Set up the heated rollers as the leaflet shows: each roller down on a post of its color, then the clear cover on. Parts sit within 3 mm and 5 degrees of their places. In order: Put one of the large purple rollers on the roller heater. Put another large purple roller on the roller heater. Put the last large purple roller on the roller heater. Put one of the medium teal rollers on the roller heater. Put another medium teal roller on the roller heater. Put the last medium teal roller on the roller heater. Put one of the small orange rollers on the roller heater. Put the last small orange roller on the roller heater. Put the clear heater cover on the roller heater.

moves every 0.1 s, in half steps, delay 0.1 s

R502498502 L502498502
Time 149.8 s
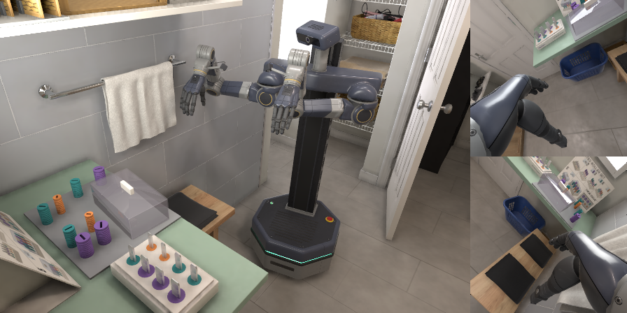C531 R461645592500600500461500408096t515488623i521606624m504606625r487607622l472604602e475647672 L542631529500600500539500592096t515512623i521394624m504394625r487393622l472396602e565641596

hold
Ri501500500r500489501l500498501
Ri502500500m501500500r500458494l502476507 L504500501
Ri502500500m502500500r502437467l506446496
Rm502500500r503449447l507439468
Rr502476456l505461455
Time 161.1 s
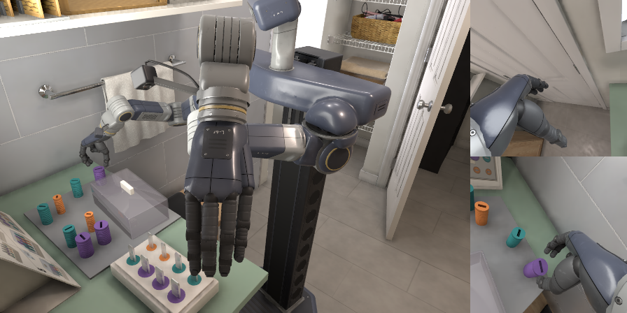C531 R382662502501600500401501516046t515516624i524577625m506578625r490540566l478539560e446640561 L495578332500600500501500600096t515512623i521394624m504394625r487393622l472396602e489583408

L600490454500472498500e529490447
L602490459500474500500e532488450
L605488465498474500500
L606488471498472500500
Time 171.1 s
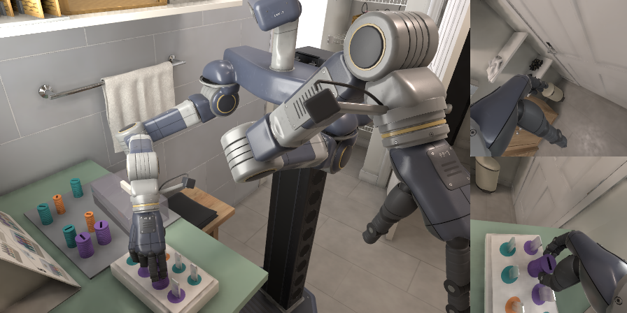C531 R459659388500600498523498403033t515523625i524571625m506571625r490543556l478542551e424628484 L548572313501600500457500590096t515512623i521394624m504394625r487393622l472396602e509576381

Rt500497500i500503500m500503500
Rt500496500i500503500m500503500
Rt500497500
Rt500498500r500499502l500499501
Rm500501500r500498506l501498505
Rr500499505l500499503
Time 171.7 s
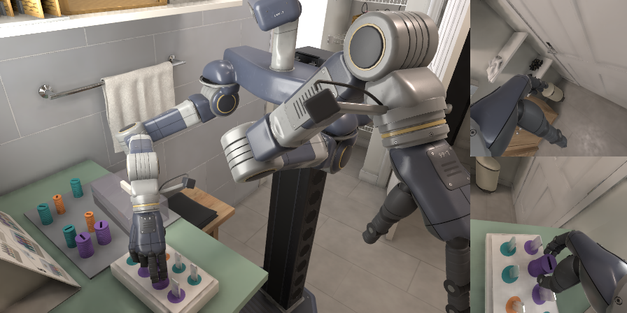C531 R459660388500600498523498403040t515519624i524575625m506574625r490543556l478542551e424628485 L548572314501600500457500590096t515512623i521394624m504394625r487393622l472396602e509576381

Rr500499503l501499505
Rr500500502l501499504
hold
Rr500500502l500500502
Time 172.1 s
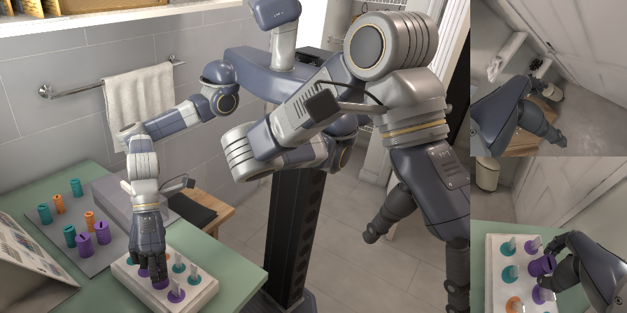C531 R459660388500600498523498403041t515519625i524575625m506575625r490541562l479540557e424628484 L548572313501600500457500590096t515512623i521394624m504394625r487393622l472396602e509576381

Rr499500502
R500494502l500500501
R500472502r500500502
R497450505500502500500
R481448518500510500500
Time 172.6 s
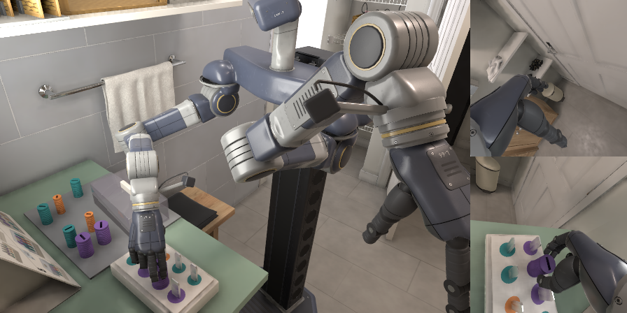C531 R459657388500600498523498403041t515519625i524575625m506575625r490541564l479539559e424627484 L548572313501600500457500590096t515512623i521394624m504394625r487393622l472396602e509576381

R466456532500520500500t500498500i500503500m500502500r500499501
R458472540500528500500e481484537
R456484540500534500500t500498500i500502500
R456492540500536500500
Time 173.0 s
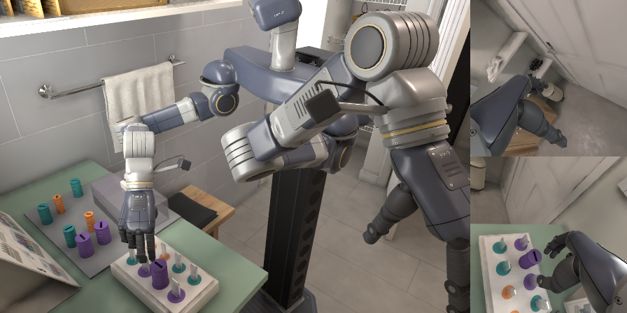C531 R453648394500600498509498400044t515517625i524577625m506576625r490540566l479539559e421622489 L549572313501600500457500590096t515512623i521394624m504394625r487393622l472396602e509576381

R458498540500536500500
R458500540502536500500
R458500540502536500500
R456498540500536502500e492496530
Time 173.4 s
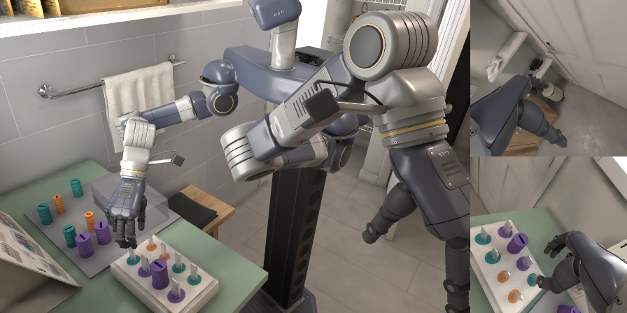C531 R443647402500600498481498402045t515517625i524577625m506577625r490540566l479539559e419623497 L548572314501600500457500590096t515512623i521394624m504394625r487393622l472396602e509576381

R456498540500534502500e492494530
R458498540502534500500e495498526
R457500538502536500500e497500523
R457500538500536500500e499500523
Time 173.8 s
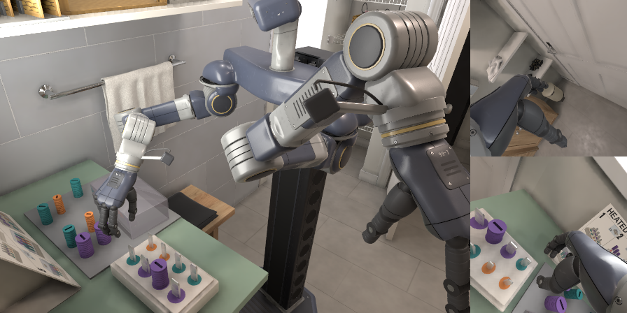C531 R433647411499600499455499411045t515517625i524577625m506577625r490540566l479539559e417623504 L548572314501600500457500590096t515512623i521394624m504394625r487393622l472396602e509576381

R458500540500536500500e499500523
R458500540502536500500e498500521
R458504540502536500500e500502518
R457508538500534500500e500504520
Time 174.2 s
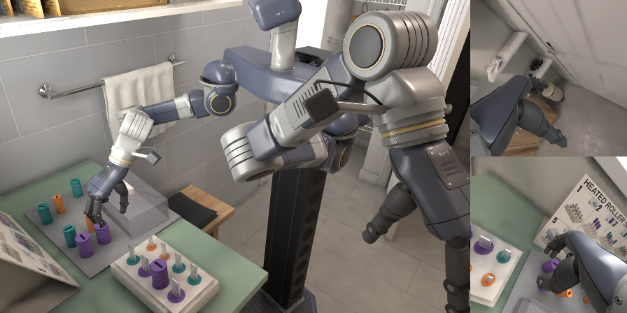C531 R423647419500600499432499427045t515517625i524577625m506577625r490540566l479539559e417623509 L548572314501600500457500590096t515512623i521394624m504394625r487393622l472396602e509576381

R459514538500534500500
R461522535502536500500
R464530532502536500500
R473540526500530500500
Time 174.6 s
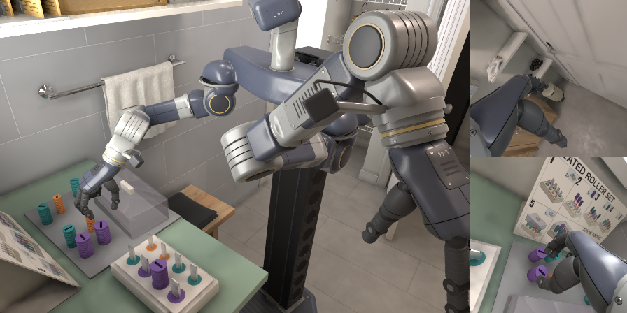C531 R413651427500600500415500448045t515517625i524577625m506577625r490540566l479539559e418625514 L548572314501600500457500590096t515512623i521394624m504394625r487393622l472396602e509576382

R480548521500524502500
R488542513500514502500e507516505
R497528505
R500512502
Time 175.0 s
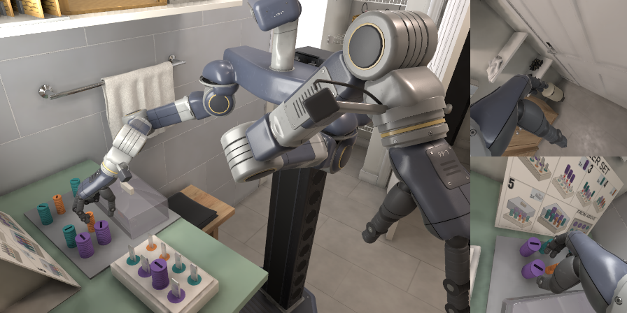C531 R408660431500600500407500464045t515517625i524577625m506577625r490540566l479539559e419630516 L548572314501600500457500590096t515512623i521394624m504394625r487393622l472396602e509576381

R502502502500500500500
hold
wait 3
R502498500
hold
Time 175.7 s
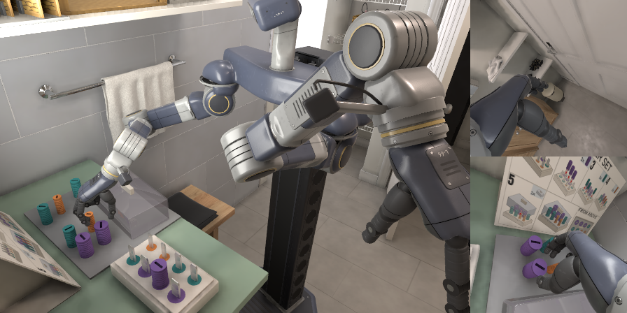C531 R408662431500600500407500464045t515517625i524577625m506577625r490540566l479539559e420631516 L548572314501600500457500590096t515512623i521394624m504394625r487393622l472396602e509576381

hold
hold
R502514502
R502526502
R500530502
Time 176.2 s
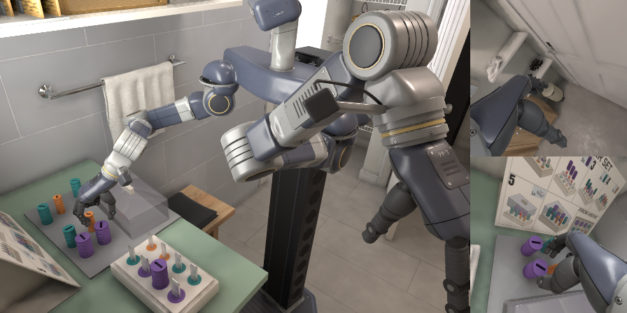C531 R409663431500600500407500464045t515517625i524577625m506577625r490540566l479539559e420631516 L548572314501600500457500590096t515512623i521394624m504394625r487393622l472396602e509576381

R500528502t500505500i500496500m500496500
R502522502t500506500i500495500m500495500
R500512502i500495500m500495500
R500506502t500505500i500495500m500495500
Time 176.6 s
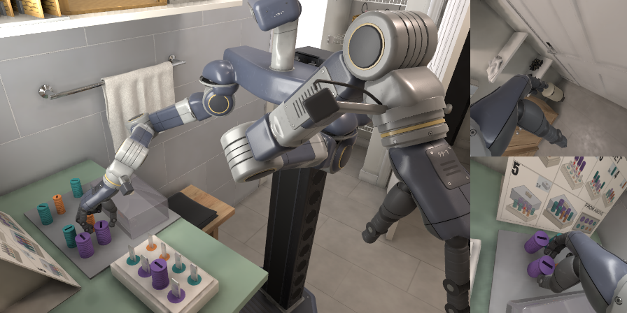C531 R409669431500600500407500464039t515520625i524574625m506574625r490540566l479539559e422634517 L548572314501600500457500590096t515512623i521394624m504394625r487393622l472396602e509576381

Rt500505499i500497499m500497499
Rt502522494i499490498m500490497r500500498l500500498
Rt504537486i498483495m500484493r500500497
Rt504537485i498482495m500483493r500500497l501500497
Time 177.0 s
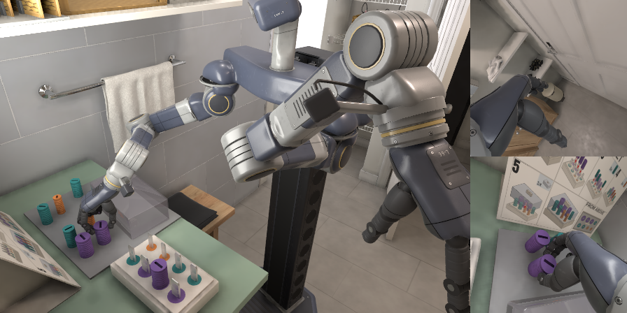C531 R409670431500600500407500464032t515523624i524571625m506570625r490540566l479539559e422635517 L548572314501600500457500590096t515512623i521394624m504394625r487393622l472396602e509576381

Rt503534487i497481495m500482493r500500497
Rt502531489i497483495m500484494r500500497l501501498
Rt502526491i498486496m500486495r500500497l500500498
R500494502t501520494i499489497m500490497r500500497l500500498
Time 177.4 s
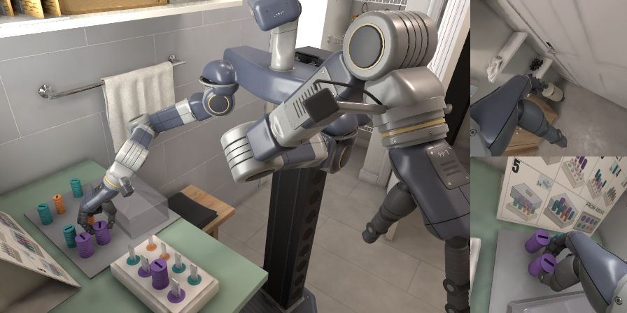C531 R409670431500600500407500464030t515525624i524570625m506570625r490540562l479540556e422635517 L548572314501600500457500590096t515512623i521394624m504394625r487393622l472396602e509576381

R500470502t501513497i499493499m500493498l500500498e490480494
R502444502t501510498i498495499m500495499r500501497l500501498e485466489
R502418502500494500500t501509498m500496499l500501498e483458487
R504402499500486500500t501508498i499495499l500501498e481452490
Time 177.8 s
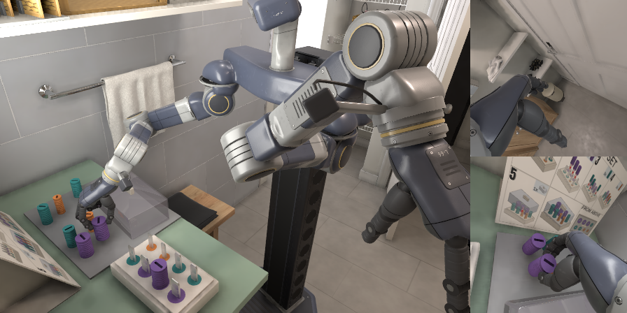C531 R408664431500600500406500465031t515524624i524570625m506570625r490540559l479540553e420631517 L548572314501600500457500590096t515512623i521394624m504394625r487393622l472396602e509576381

R516400488500482500500t501512498i499494499m500494499r499501499e481450480
R532410477500482500500t501518496i499491498m500491497l500501499e486452462
R552434458500482500500t501522494i499489497m500489496r500501499e490460447
R570458444500482500500t501521494r500502499e499470429
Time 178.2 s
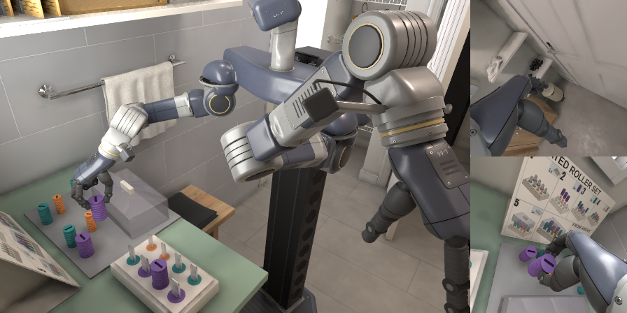C531 R412643428500600500411500454031t516524624i524570625m506570625r490541557l478541551e416621512 L548572314501600500457500590096t515512623i521394624m504394625r487393622l472396602e509576381

R578478436498482500500t501519495i498490498m500491497e505482427
R582490435498480500500t501518495i498491498e510486426
R582496435498480502500t501517496m500492498e516490425
R582500435498482502500t501516496i499492498e522488422
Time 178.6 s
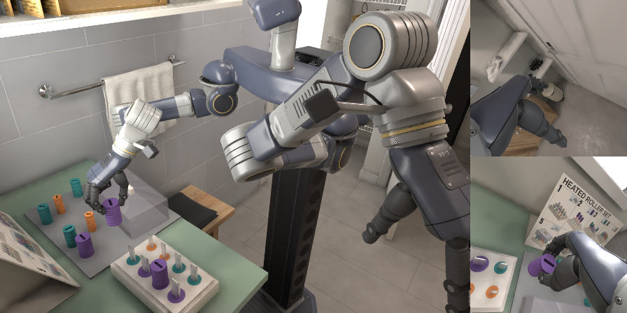C531 R428637414500600499419499441031t515524624i524570625m506570625r490543556l478542551e417615496 L548572313501600500457500590096t515512623i521394624m504394625r487393622l472396602e509576381

R582500435498482500500e527490425
R582498435498482500500t501515496m500493497e529490428
R580498435498482500500t501514497i499493499
R580502435500482500500m500493498
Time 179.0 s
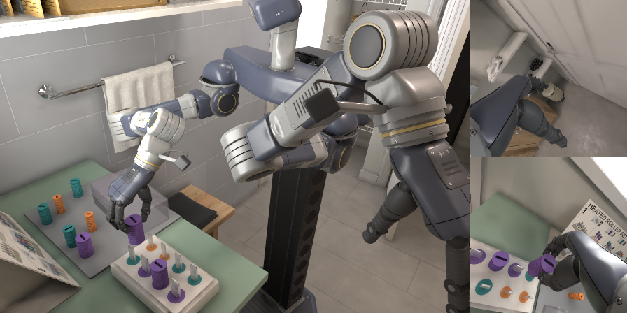C531 R446637399498600499428498430031t515524624i524570625m506570625r490543556l478542551e423612479 L548572314501600500457500590096t515512623i521394624m504394625r487393622l472396602e509576381

R581506437498482500500t501515496
R577512440498482500500i498492498e543496444
R563522451498486498500e536498457
R544530468498492498500t501513497i498493498
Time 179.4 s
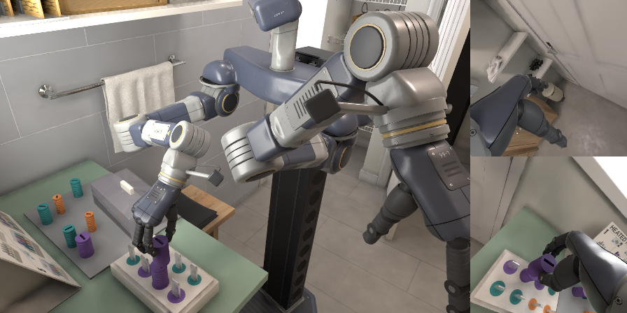C531 R464639384498600499439498421031t515524624i524570626m506570625r490543556l478542551e432611464 L549572313501600500457500590096t515512623i521394624m504394625r487393622l472396602e509576381

R521528485
R505518497t501515496i499492498
R501508504t501517496i499491498m500492497
Rt502518495m500491497
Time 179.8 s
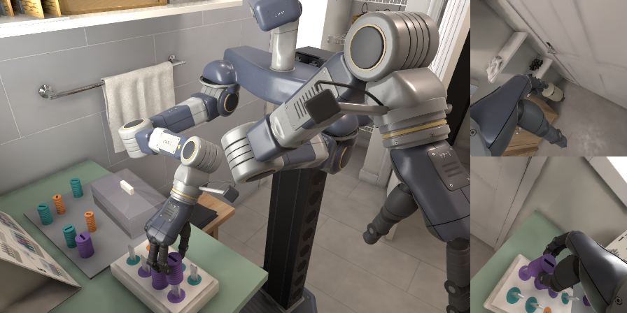C531 R470645379499600498441498419031t515524624i524570625m506570625r490543556l478542551e436613460 L548572313501600500457500590096t515512623i521394624m504394625r487393622l472396602e509576382

hold
hold
hold
hold
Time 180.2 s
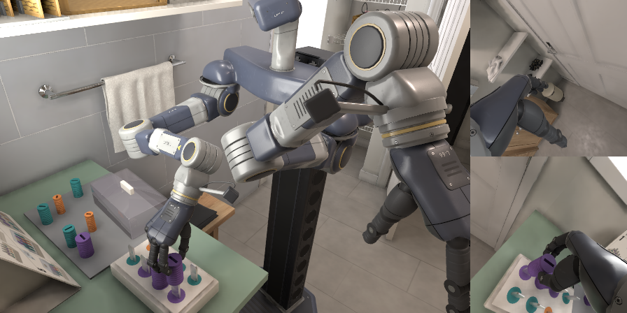C531 R470645379499600498441498419031t516524624i524570625m506570625r490543556l478542551e436614461 L549572313501600500457500590096t515512623i521394624m504394625r487393622l472396602e509576382

R499498504
hold
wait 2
R500502502500498502500
R500506502501496504500
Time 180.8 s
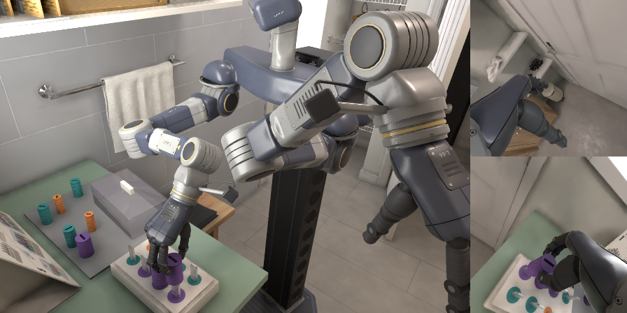C531 R470645380499600498441498419031t516524624i524570625m506570625r490543556l478542551e436614461 L548572313501600500457500590096t515512623i521394624m504394625r487393622l472396602e509576382

R500506502500496502500
R501506504
R501506504
R500506502
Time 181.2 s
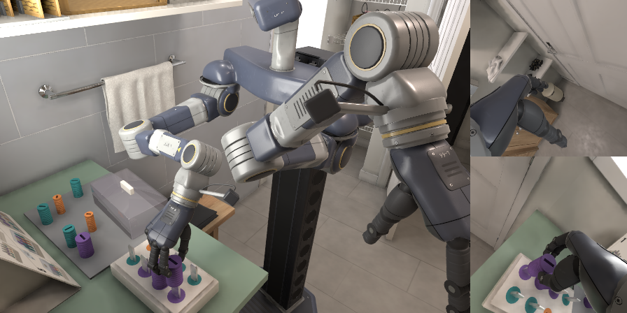C531 R470647379498600498443497418031t516524624i524570625m506570625r490543556l478542551e436614461 L549572313501600500457500590096t515512623i521394624m504394625r487393622l472396602e509576382

R500508502
R501508504t500518496
hold
hold
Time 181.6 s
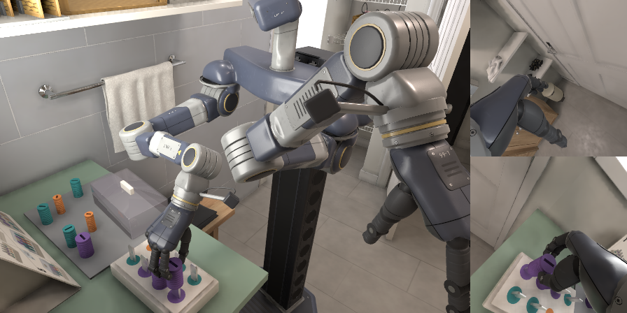C531 R470649379498600498443497418031t516524624i524570625m506570625r490543556l478542551e436615461 L548572313501600500457500590096t515512623i521394624m504394625r487393622l472396602e509576382

hold
R500508502500502500500t501515496i499492498m500493497
R500518502500504500500t501514497i499493499m500493498
R500528502t501513497
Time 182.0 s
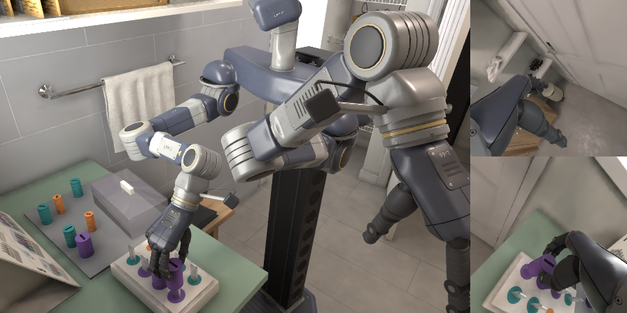C531 R470650379498600498443497418031t515524624i524570625m506570625r490543556l478542551e436616461 L548572313501600500457500590096t515512623i521394624m504394625r487393622l472396602e509576382

R498534502
R499532504t500512497m500494498
R501526504t500511497i499494498e499510504
R501520504t500510498e498502502
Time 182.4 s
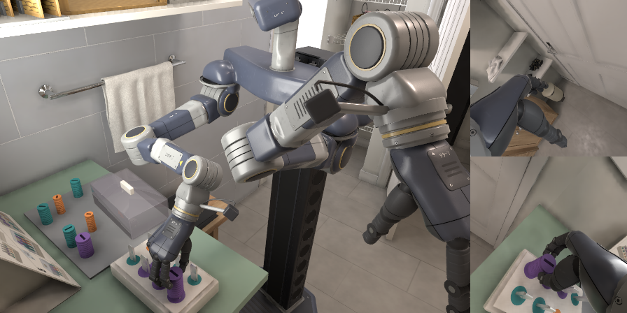C531 R470657379498600498442497419031t515524624i524570626m506570625r490543556l478542551e436620462 L548572313501600500457500590096t515512623i521394624m504394625r487393622l472396602e509576382

R498512502t500508499i499496499m500496499e500504502
R500506502t500503500i500499500m500499500
Rt501500500i500501501m500501500
Rt500498500i500502500m500502500
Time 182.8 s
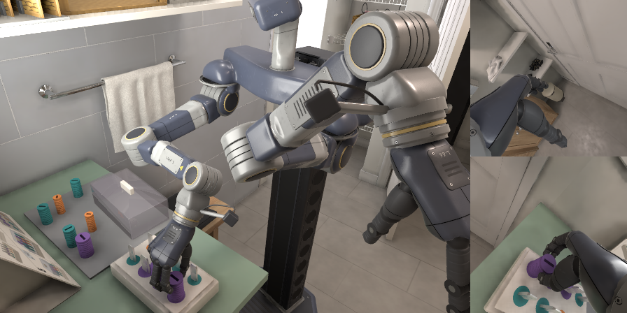C531 R470660379498600498442497419032t515523625i524570625m506570625r490543556l478542551e436621462 L549572313501600500457500590096t515512623i521394624m504394625r487393622l472396602e509576382

Rt500497500i500503500m500503500
Rt500496500i500504500m500504500
hold
Rr500500503l500500503
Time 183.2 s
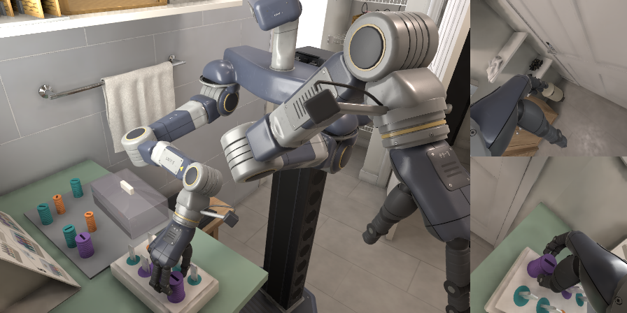C531 R470660379498600498442497419040t515519625i524575626m506574625r490543556l478542551e436621462 L548572313501600500457500590096t515512623i521394624m504394625r487393622l472396602e509576382

Ri499500500r500499504l500499504
Rr500498507l501497504
Rr500499504l501498505
Rr500500503l500500503
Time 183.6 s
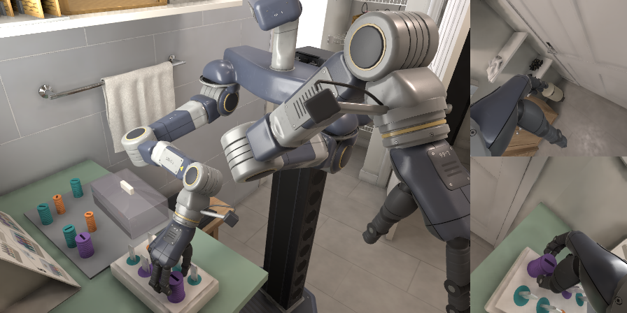C531 R470660379498600498442497419042t515518625i524575626m506575625r490541562l478540555e436621462 L548572313501600500457500590096t515512623i521394624m504394625r487393622l472396602e509576382

Rr500500502l500500503
R499494504r500500502
R499472504
R495450505r500499501
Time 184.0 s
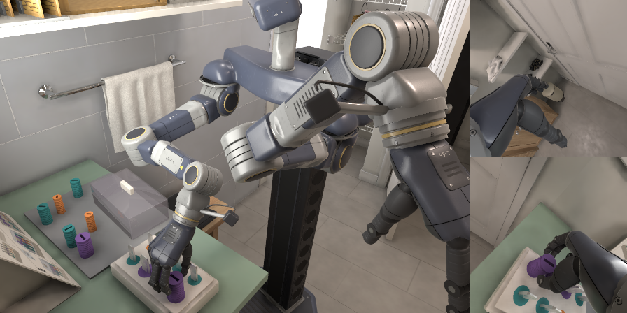C531 R470659380498600498442497419042t515518625i524575626m506575625r490541564l478539559e436621462 L548572313501600500457500590096t515512623i521394624m504394625r487393622l472396602e509576382

R475444516r500499501
R452452531502502498500t500498500i500502500m500502500e466480532
R428468544e456488551
R415486551r500500501e453502566
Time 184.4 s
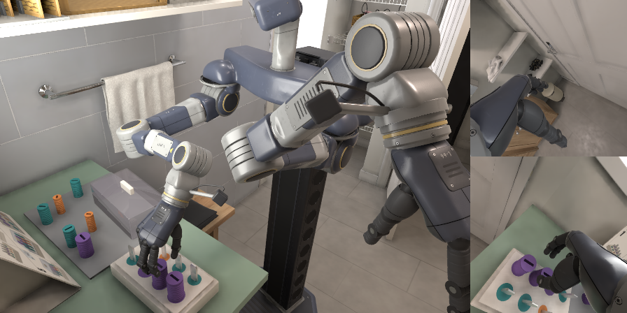C531 R462648384499600499441498419044t515517625i524576626m506576625r490540565l478539559e432616465 L549572313501600501457500590096t515512623i521394624m504394625r487393622l472396602e509576382

R409494553500502500500e457510573
R409498553500504500500e463510574
R412500554e468512577
R412500554502502500500e473512575
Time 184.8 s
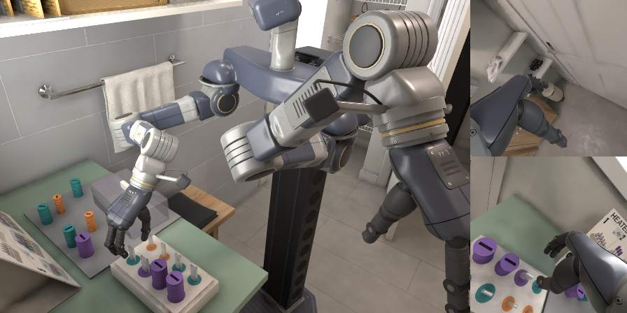C531 R442647395499600499440498420046t515516625i524577626m506577625r490540566l478539559e422617481 L548572314501600500457500590096t515512623i521394624m504394625r487393622l472396602e509576382

R411498552e479508572
R411498552500502498500e484506569
R411500552500504498500e488508568
R411506552e494510565
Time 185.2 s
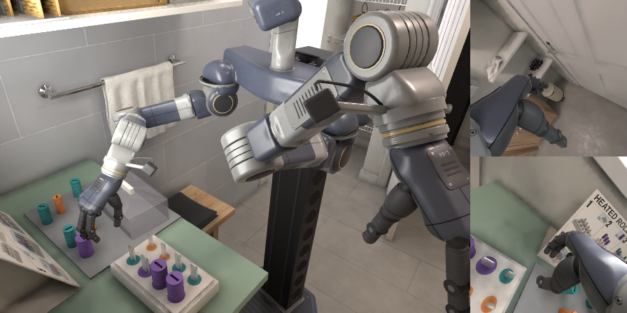C531 R422647406500600499439499421046t515516625i524577626m506577625r490540566l478539559e417620498 L548572314501600500457500590096t515512623i521394624m504394625r487393622l472396602e509576381

R415520551502502500500e499516560
R422534548e503522553
R440550536500502500500e509530541
R464556522e512534526
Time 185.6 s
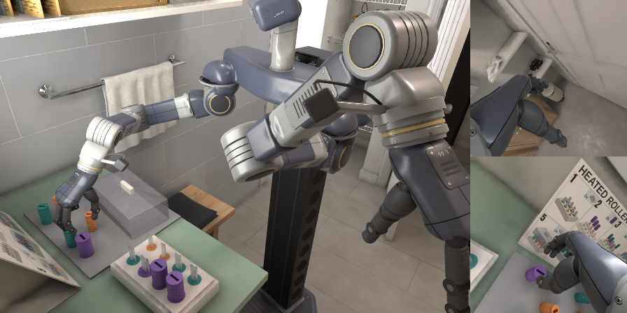C531 R404653417500600500437500422046t515516625i524577626m506577625r490540566l478539559e417623512 L548572314501600500457500590096t515512623i521394624m504394625r487393622l472396602e509576381

R484546512e509524512
R495528505
R500512502
hold
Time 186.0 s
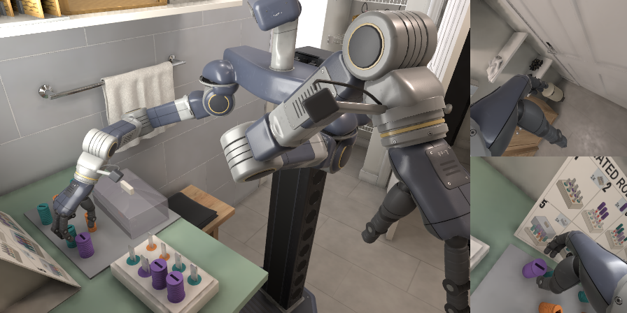C531 R400662419500600500437500422046t515516625i524577626m506577625r490540566l478539559e419628516 L548572314501600500457500590096t515512623i521394624m504394625r487393622l472396602e509576381

R502498502
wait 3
R502498500
hold
hold
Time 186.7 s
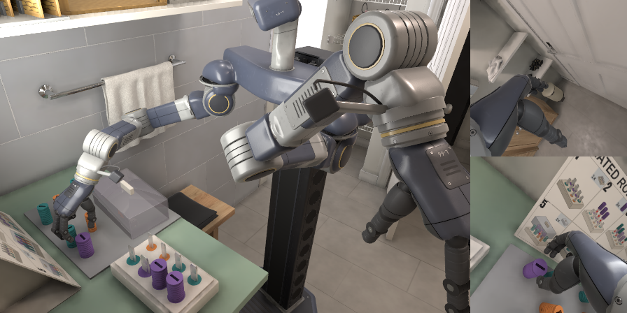C531 R400662419500600500437500422046t515516625i524577626m506577625r490540566l478539559e419629516 L548572314501600500457500590096t515512623i521394624m504394625r487393622l472396602e509576381

hold
R502512502
R504524501
R503530503500502500500
R500528502t500505500i500495500m500496500
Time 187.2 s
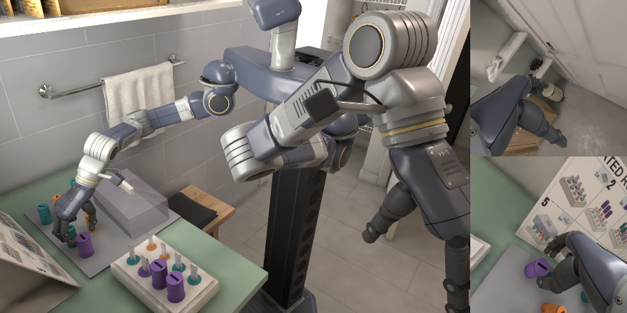C531 R401665419500600500437500422046t515516625i524577626m506577625r490540566l478539559e420630516 L548572314501600500457500590096t515512623i521394624m504394625r487393622l472396602e509576381

R502520502t500506500m500495500
R502512502t500506500i500494500m500495500
Rt500505500i500495500m500495500
Rt501510498i500494499m500495499r500500499
